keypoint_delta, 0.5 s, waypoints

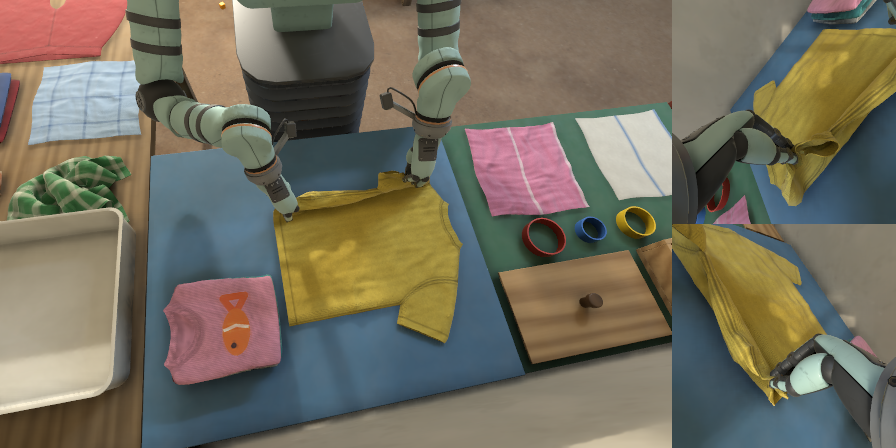R -65 637 300, -3 98 19, 49 18 -85, 0, tips 13 33 105, 19 42 105, 4 40 105. L 180 582 351, -3 98 19, -11 -19 98, 0, tips 12 -34 106, 18 -44 106, 3 -40 106. Base. Camera 681, 5 92 38, 100 -6 0

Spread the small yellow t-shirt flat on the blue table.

R501500495499499506497500505t505534480i495476486m501491494 L503499489497500503498500503t505461479i497525487m502512492 B500500500
